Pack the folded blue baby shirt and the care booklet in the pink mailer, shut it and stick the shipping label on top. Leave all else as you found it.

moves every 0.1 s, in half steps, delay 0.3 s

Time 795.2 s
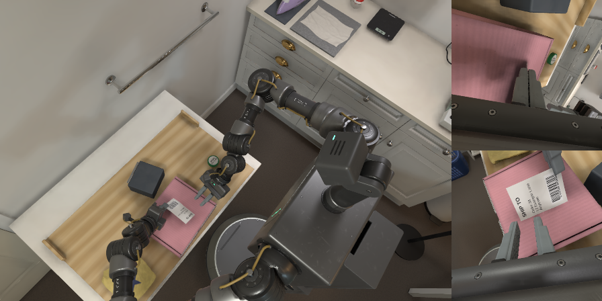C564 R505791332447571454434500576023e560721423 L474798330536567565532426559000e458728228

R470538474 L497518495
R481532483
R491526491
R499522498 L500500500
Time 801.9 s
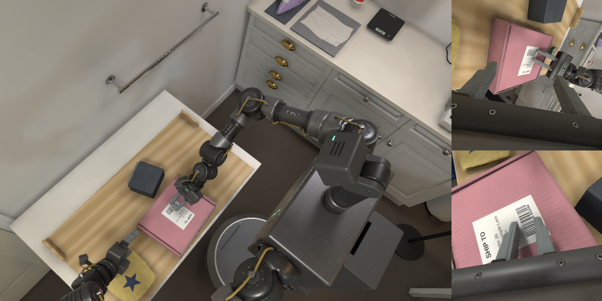C564 R481805332447571454434500576023e552728410 L450775293536567565532426558088e464705203

R553442579500498500540
R557446581500498500540
R553450579500500500540e564448569
R542458564500500500540
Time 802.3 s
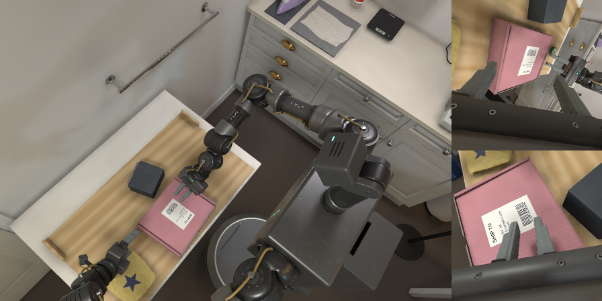C564 R487794340446571454435500576023e557719420 L450775293536567565532426558088e464705203

R531470545500500500540
R518486523499498498535
hold
hold
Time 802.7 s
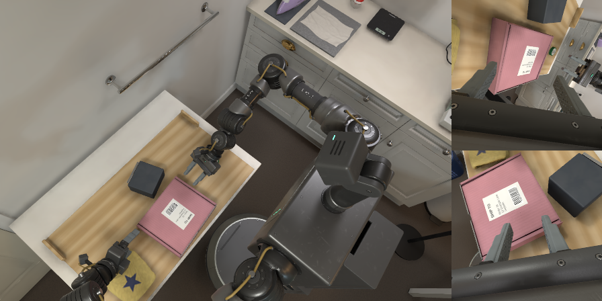C564 R497783356446571454435499576053e569710434 L450775294536567565533426558088e464705203

hold
R500500500
hold
hold
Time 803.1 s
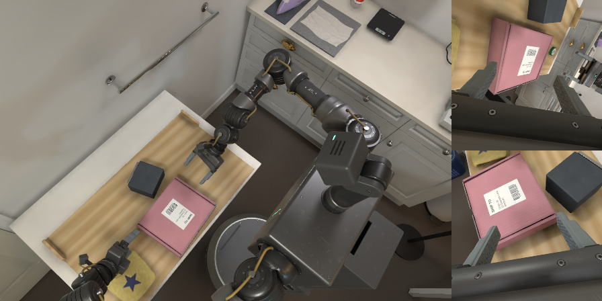C564 R499781358447571453434500575088e572708437 L450775294536567565532426558088e464705203

hold
hold
hold
hold
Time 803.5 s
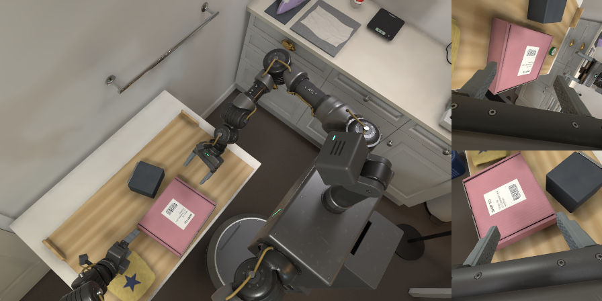C564 R499781359447571453434500575088e572708437 L450775294536567565533426558088e464705203

hold
hold
hold
hold
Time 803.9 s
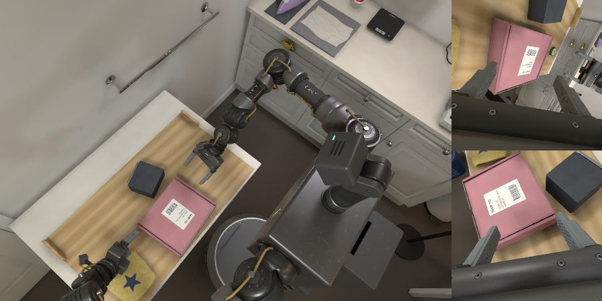C564 R499782359447571453434500575088e572708437 L450775294536567565532426558088e464705203

hold
hold
hold
hold
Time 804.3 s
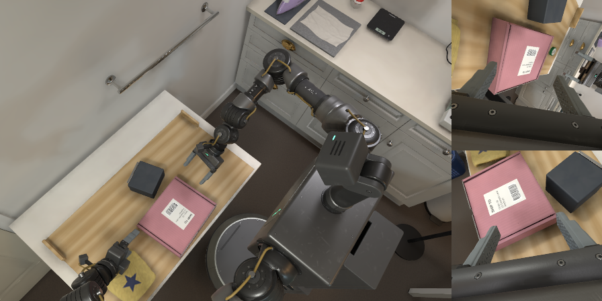C564 R499782359447571453434500575088e572708437 L450775294536567565532426558088e464705203

done
